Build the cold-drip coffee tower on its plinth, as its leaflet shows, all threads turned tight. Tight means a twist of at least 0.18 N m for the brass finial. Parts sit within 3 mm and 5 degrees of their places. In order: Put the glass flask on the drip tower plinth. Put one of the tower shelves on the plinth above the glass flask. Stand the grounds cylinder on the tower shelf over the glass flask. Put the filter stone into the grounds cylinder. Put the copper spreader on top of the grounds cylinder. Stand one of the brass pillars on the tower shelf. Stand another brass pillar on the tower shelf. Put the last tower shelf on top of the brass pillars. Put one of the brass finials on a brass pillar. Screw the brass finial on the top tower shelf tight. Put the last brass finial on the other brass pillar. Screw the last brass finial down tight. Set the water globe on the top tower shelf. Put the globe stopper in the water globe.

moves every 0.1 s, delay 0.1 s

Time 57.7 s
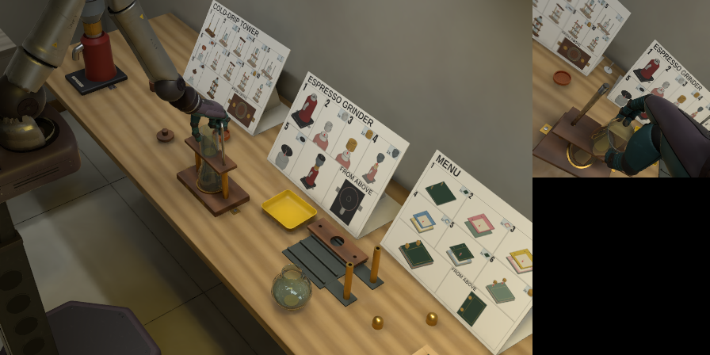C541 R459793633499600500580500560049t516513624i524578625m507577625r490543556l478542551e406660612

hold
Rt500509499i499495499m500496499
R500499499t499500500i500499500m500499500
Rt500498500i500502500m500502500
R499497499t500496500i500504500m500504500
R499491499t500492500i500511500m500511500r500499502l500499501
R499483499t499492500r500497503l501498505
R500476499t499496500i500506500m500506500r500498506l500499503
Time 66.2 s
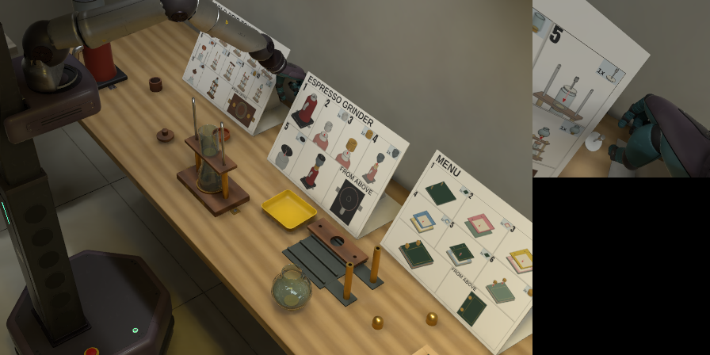C541 R516811703499600500586501552018t515524625i515570625m506544574r490540566l479539560e444701642

R508531502
R504519501
hold
hold
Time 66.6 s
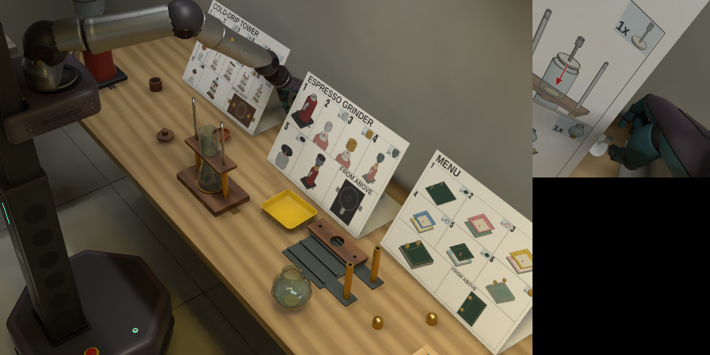C541 R520823704499600500586501551018t515524625i515570625m506544574r490540566l479539560e446713645

hold
hold
R498506498t500506500i500496500
R496512498
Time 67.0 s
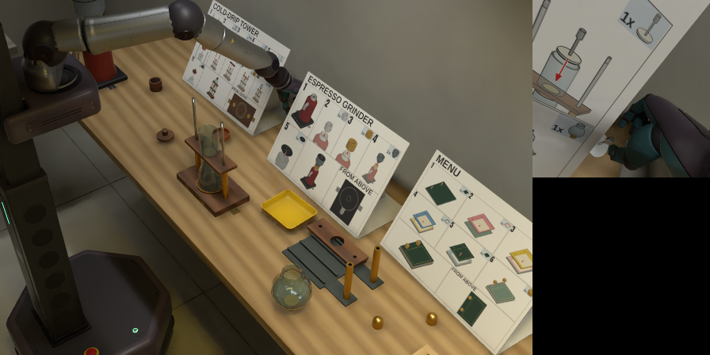C541 R520823705500600500586500551018t515524625i515570625m506544574r490540566l479539560e446714645

R496515498t500506500
R498513498t500505500i500496500
R499508499t500504500i500496500
Rt500505500i500496500
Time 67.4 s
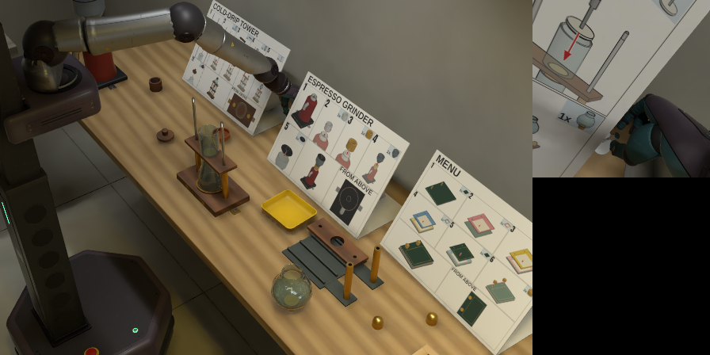C541 R519828704500600500586500551008t515531625i515565625m506544574r490540566l479539560e446716646

Rt500505500i500496500
Rt500505500i500496500
Rt500505500i500496500
Rt500500499i501495500
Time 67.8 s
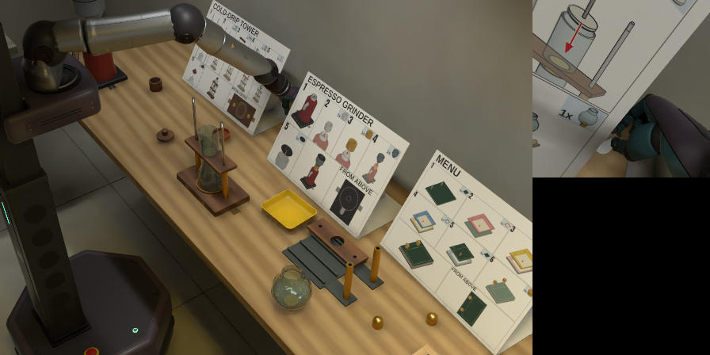C541 R519829704500600500586500551001t515536625i515561625m506544574r490540566l479539560e446717646

Rt501505498i501496499r500500499l500500499
Rt501511496i501491497m500500497r500500497l500500497
Rt502517494i502488495l501500497
Rt501515495m500500497r500500497
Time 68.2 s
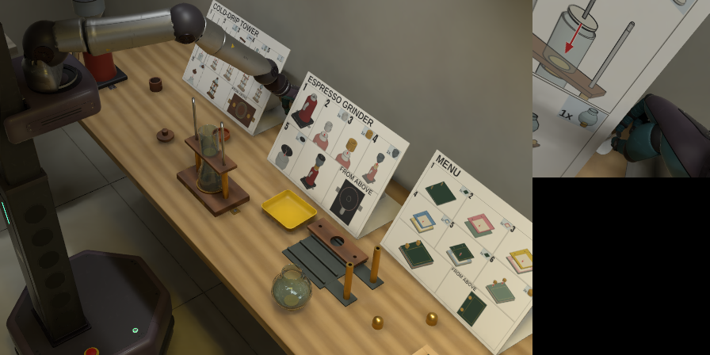C541 R519829704500600500586500551000t515537624i516559625m506544573r490540564l479539558e446717646

Ri502487495m500500497r500500497l501501498
Rm500500497r500500497l500500498
Rm500500497r500500497l500500498
Rm500500497r500500497l500500498
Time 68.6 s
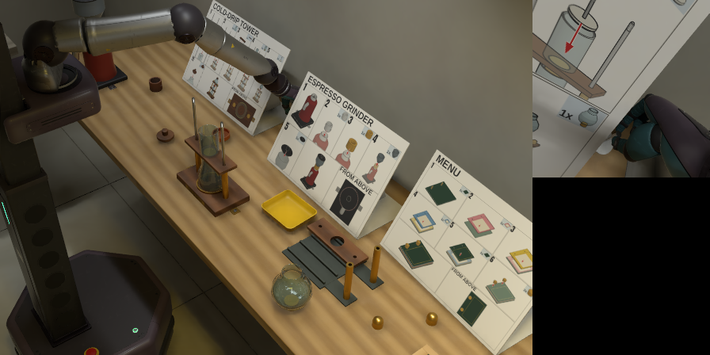C541 R519829704500600500586500551000t515538624i516559625m506544569r490540561l479540555e446717646

hold
Rt502514495m500500497r500501497l500501498
hold
Rm500500497l500501498
hold
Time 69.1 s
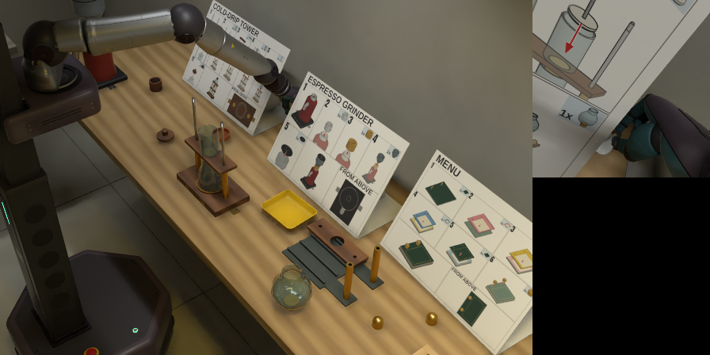C541 R519829704500600500586500551000t515538624i516559625m507544565r490541557l479541552e446717646

Rm500501498r499501499l500501499
R499494500
R499486500
R496476498r500502499
R492469495
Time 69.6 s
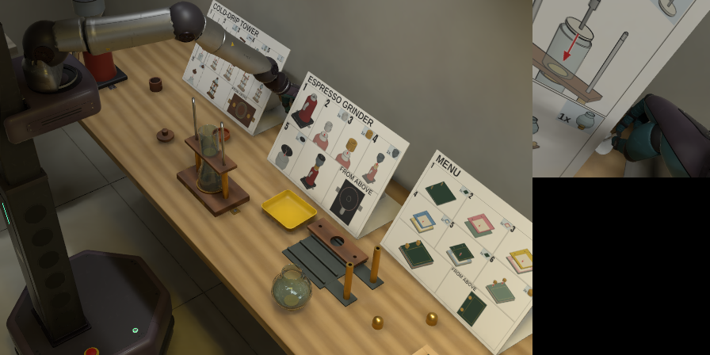C541 R519826704500600500586500551000t515538624i516559625m507545563r490542556l478542551e446716646

R487467491
R483471488
R479477485
R475483483
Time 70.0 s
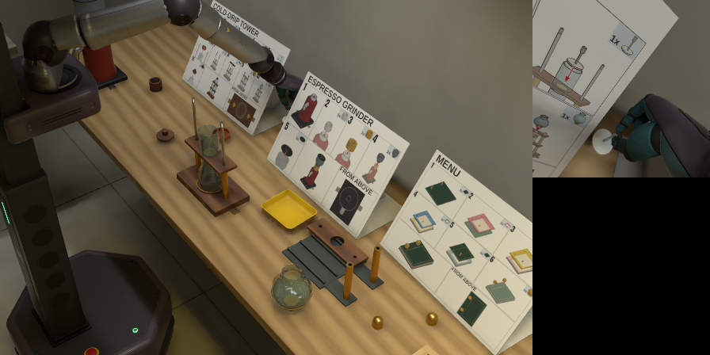C541 R515817701500600500586500551000t515538624i516559625m507545563r490543556l478542551e444704646

R474486482
R476489483
R477489482
R475488480
